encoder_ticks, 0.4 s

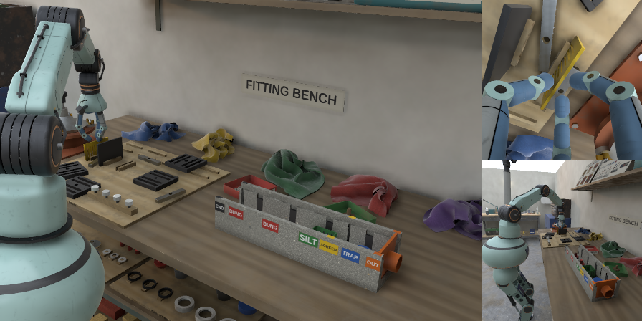R joints -42 52 63 -4 61 -45, 470 436 84, 0 0 -100, 0 100 0, 22, tips 0 -19 147, 16 9 147, -16 10 147. Torso joints 305. Base. Camera -472 -834 616, 76 54 -37, 59 -81 2
1566,2639,2764,1998,2742,1531,22,0,-19,147,16,9,147,-16,10,147,305,0,0,2048

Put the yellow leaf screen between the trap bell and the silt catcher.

1567,2657,2765,1997,2723,1533,22,0,-19,147,16,9,147,-16,10,147,305,0,0,2048
